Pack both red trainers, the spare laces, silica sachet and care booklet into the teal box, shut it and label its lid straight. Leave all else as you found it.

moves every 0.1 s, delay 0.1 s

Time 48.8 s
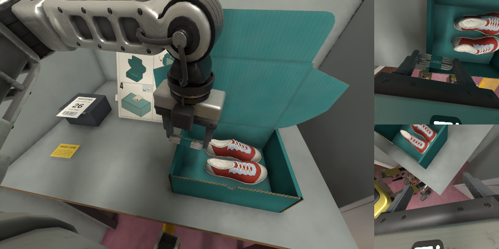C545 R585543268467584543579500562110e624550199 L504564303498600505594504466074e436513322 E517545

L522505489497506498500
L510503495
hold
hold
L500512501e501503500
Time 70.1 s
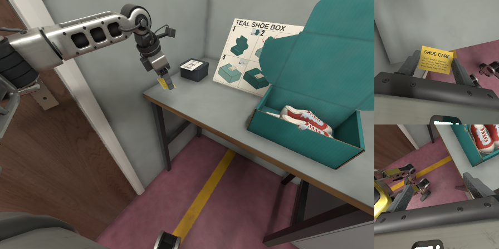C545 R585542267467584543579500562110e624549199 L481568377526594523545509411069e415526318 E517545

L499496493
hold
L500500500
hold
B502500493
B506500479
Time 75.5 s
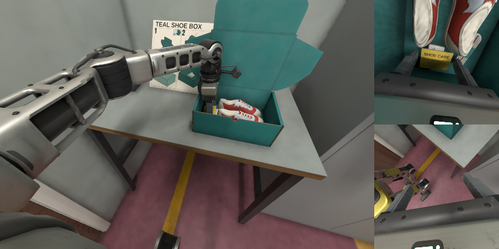C545 R585542267467584543579500562110e624549199 L525591365514599496475500403078e459535325 E517545

hold
R501501509505498505500 L499489500
R501502519510496510500 L499477500
R502503530516493516500 L500466500
R502504539521492520500 L499461499
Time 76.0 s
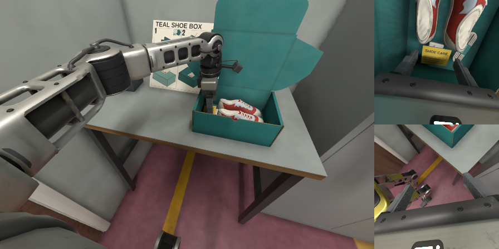C545 R585543273457576549576501565110e623553199 L524585365514599496475500403078e458532325 E517545

R503505545525491520500 L493457499500498499500
R502505549527492518500 L484457498500495497500
R499505555530495510500 L471459496500492494500
R496502559532498500500 L462462495499489493500
R491491557529501488500 L458463496499487492500
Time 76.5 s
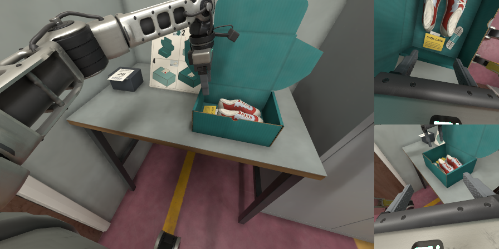C545 R586546299432531567567487574110e614573206 L516563364520598498483502401078e448523325 E517545

R488479553523504479500 L459463499499487491500
R491467545515506476500 L463462508499486491500
R497461539508507478500e520464544 L469462517499486491532
R501462535501507483500e512466551 L481467525499487491500
R501466533495506488500e506465554 L491473531499488492500
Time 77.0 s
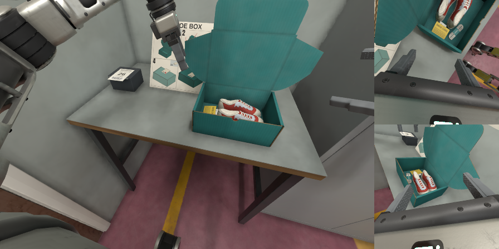C545 R582532324448531579558445560110e619567226 L497543368536593504509501400102e427518321 E517545

R501471534490505491500e500461556 L498478532499490494500
R500478538484504493500 L501485526500493496500
R498484541479503494500 L502490520501495497500
R501496539474504496500 L501495512
R508507535472505499500 L501498505
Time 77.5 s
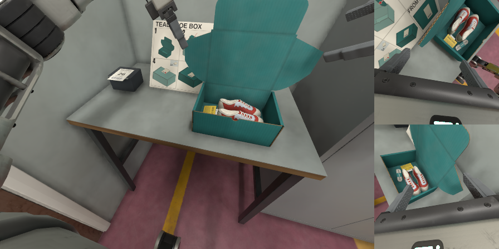C545 R581521344458559569554454571110e617545257 L496533381544590509523499403110e433514322 E517545

R514515528473507502500 L500500501500500500500
R518518522475508503500
R521519518477509503500
R519517513481508503500
R516515509485507502500
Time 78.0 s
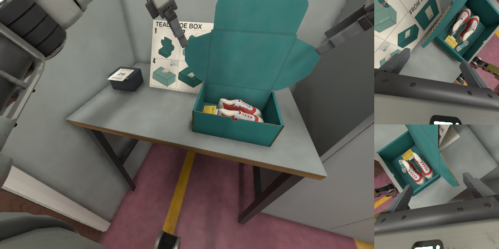C545 R589529357462583540564492576110e603526275 L496533382544589509523499403110e434513322 E517545

R511509505491505501500
hold
hold
hold
R499509500501500500500 L504508500501501500500
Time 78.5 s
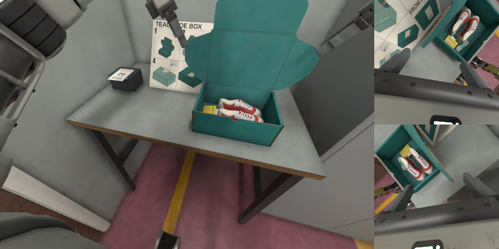C545 R593532359463587533568501573110e596518279 L496533382544589509523499403110e434513322 E517545

R497519499502500499500 L508517500502502499500
R497527500 L511524501
R496528501501500500500 L512525502501501500500
R496524502 L511523502
R497519503 L509518502
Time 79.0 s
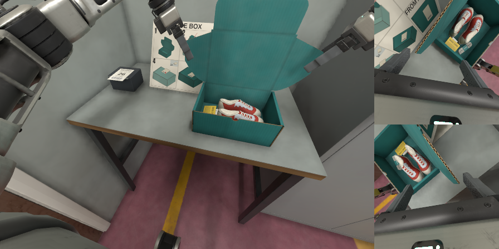C545 R591544359464586535568499573110e601528277 L501543382544589510521501402110e434518323 E517545

R498511502 L505510501
hold
hold
R500499500500500500460 L500499500500500500460
R500500500500500500460 L500500500500500500460
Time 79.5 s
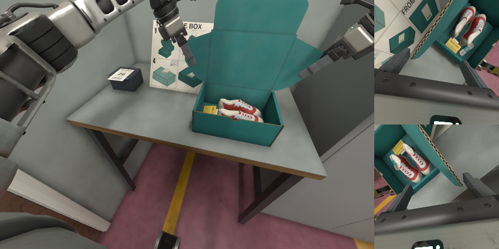C545 R591547360464586535568499573110e602532277 L502547383544589510521501402107e435520324 E517545

R500500500500500500460 L500500500500500500460
R499500500500500500460 L500500500500500500460
R499500500500500500460 L500500500500500500460
R499500500500500500470 L501500500500500499470
hold
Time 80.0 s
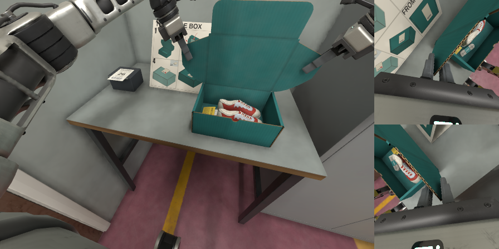C545 R590547360463586535568499573007e602532277 L503547382545589510520501402005e435520324 E517545

hold
hold
hold
R503502497499508500500 L497502498499493500500
R500502494499514500500 L498502494500486500500e483496496
R498502493500518500500e511518489 L499503491500482500500e482497496
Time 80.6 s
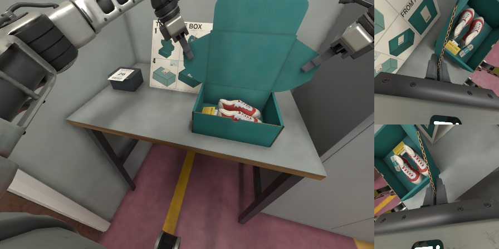C545 R589547360463586535568499574002e602533276 L504547382545589511520501402002e434520324 E517545

R497502493500520500500 L500502491499480500500
R495502494499522500500 L502502490499478500500
R494502494499523500500 L503502489499477500500
R493502494499525500500 L505502488499476500500
R491502494499526500500 L507502488499475500500
